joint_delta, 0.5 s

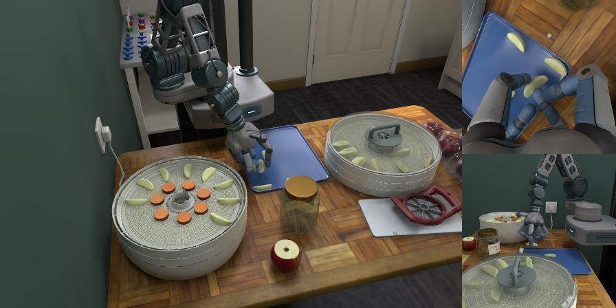R joints 80 -101 26 135 -16 6 131, 363 38 54, 10 33 -94, -28 -90 -34, 12, tips 0 -34 162, 21 0 125, 0 -3 148, -21 0 125. Torso joints 585. Base. Camera 1193 -274 772, -77 21 -60, 30 95 -5

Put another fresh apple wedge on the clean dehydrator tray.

R505498485499498516501488t500502499i500500500m500496497r500500500
